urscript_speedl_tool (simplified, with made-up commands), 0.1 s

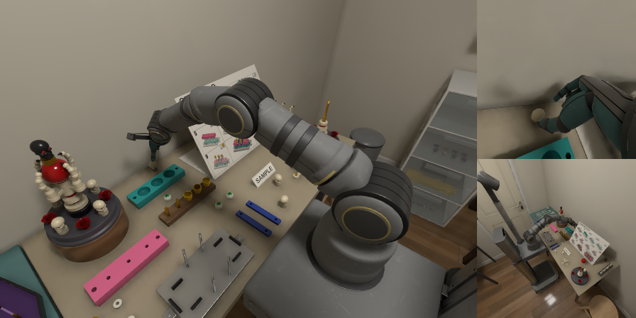R -293 522 659, -31 95 -5, -15 0 99, 26, tips 13 13 105, 13 66 105, 6 36 63. Base. Camera 1400, 0 64 77, 100 0 0

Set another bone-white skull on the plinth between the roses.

speedl(in_tool([-0.003, 0.006, 0.095, 0.00, 0.00, 0.00]), a=5)
rq_move(171)
set_thumb([0.000, 0.000, 0.000])
set_index([0.000, 0.000, 0.000])
set_middle([0.000, 0.000, 0.000])
set_base([0.000, 0.000, 0.00])
